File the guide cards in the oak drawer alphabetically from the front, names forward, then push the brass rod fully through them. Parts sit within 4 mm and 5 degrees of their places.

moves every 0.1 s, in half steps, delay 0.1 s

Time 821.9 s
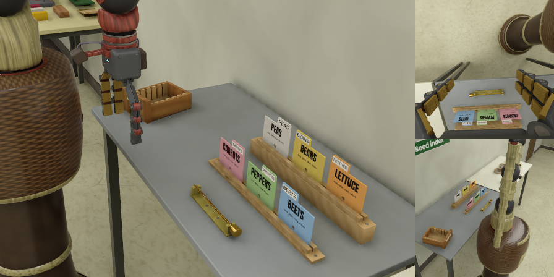C529 R458620473500600500455500589132e404480528

R498496502
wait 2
R496496501e498508502
Re495512503
Re495514505
Re495516505
Re492520507
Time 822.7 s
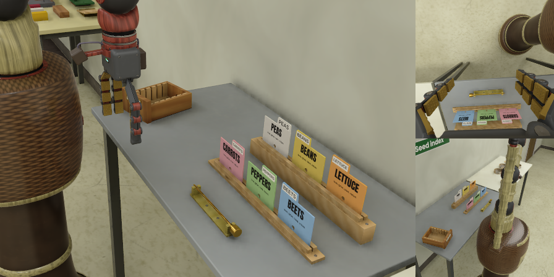C529 R458620473500600500455500589132e403482530

Re492522509
Re490524510
Re490526510
R498496500e490528510
Re490528510
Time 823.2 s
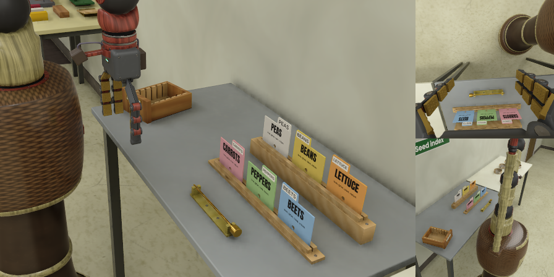C529 R458620473500600499455500589132e400487533

Re492528510
R498496502e492526509
Re492524509
Re492524507
Re492524507
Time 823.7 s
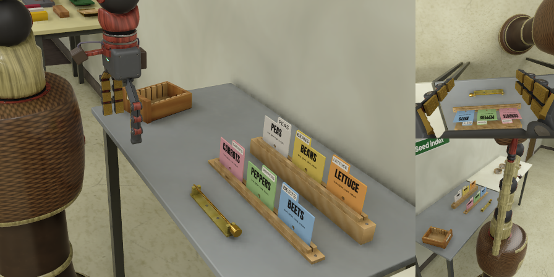C529 R458619473500600499455500589132e397494536

Re494524507
Re492526507
Re492528507
Re494528507
Re492526507
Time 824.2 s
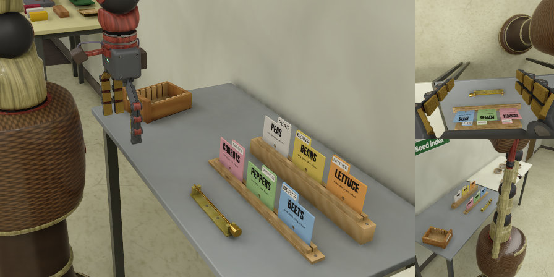C529 R458619473500600499455500589132e394500539

Re495526505
R498498500e495526503
Re495526505
Re495526505
Re495526505
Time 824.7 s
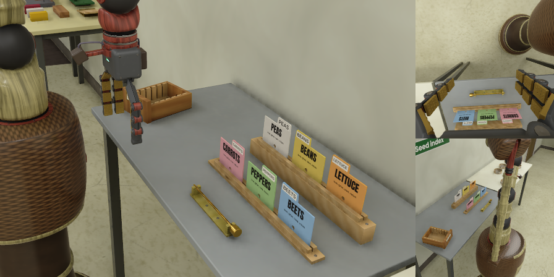C529 R458619473500600499455501589132e392507541

Re495526505
Re495526505
R498498502e495526503
Re495524503
Re497524503
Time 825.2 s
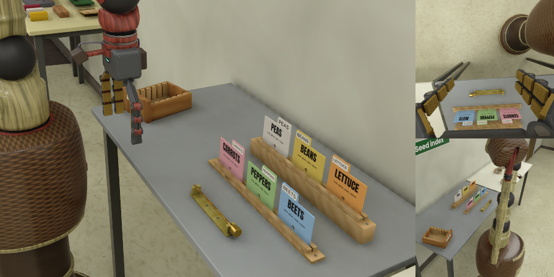C529 R458620473500600499455500589132e390513543

Re497524503
R496500501e498520502
Re500512500
hold
Re503502497
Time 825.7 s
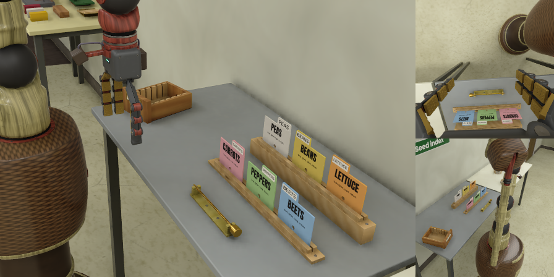C529 R458620473500600499455500589132e389518544

hold
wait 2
B500499501
B499496504
B497490510
B495484517
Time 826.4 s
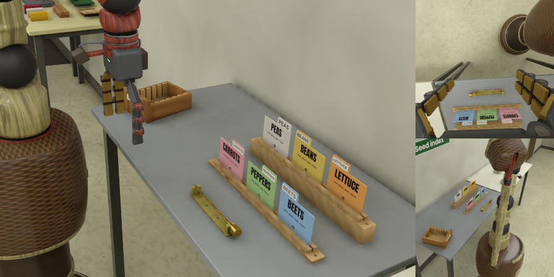C529 R459620473500600499455501589132e389518544

B493478523
R498498498 B492472528
B490466533
B489462538
B488458543
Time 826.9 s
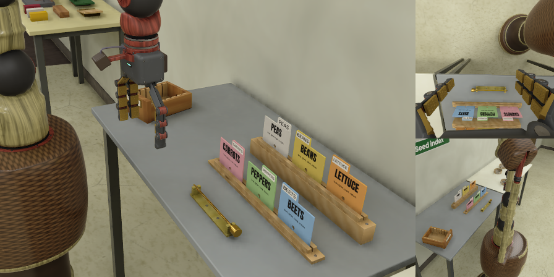C529 R470620468500600499446500584132e393519533

B488455546
B487452548
B487450550
B486449552
B486448552
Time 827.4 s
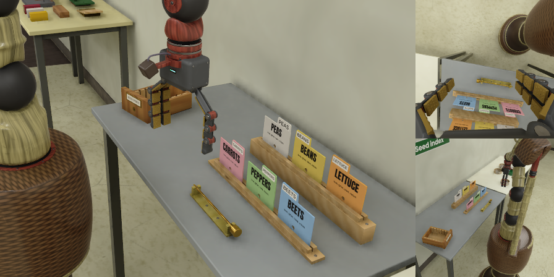C529 R490620463500600499433500574132e404519515

B486448552
B487450551
B487452549
B488454546
B488457543
